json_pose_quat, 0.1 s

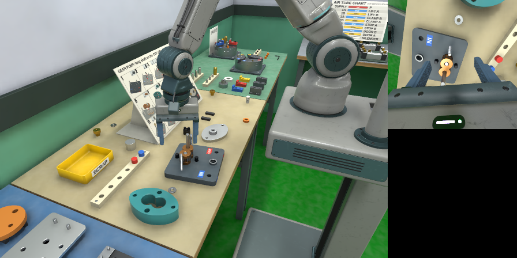R 408 275 130, 0 0 -100, 88 47 0, 84. Base. Camera 113 831 550, 35 -78 -52, -91 -40 0
{"arm": {"position": [0.408, 0.275, 0.130], "rotation": [0.002, 0.516, 0.857, -0.001], "gripper": 0.084}, "base": [0.000, 0.000, 0.000]}

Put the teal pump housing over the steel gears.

{"arm": {"position": [0.408, 0.322, 0.119], "rotation": [-0.002, 0.355, 0.935, 0.002], "gripper": 0.110}}
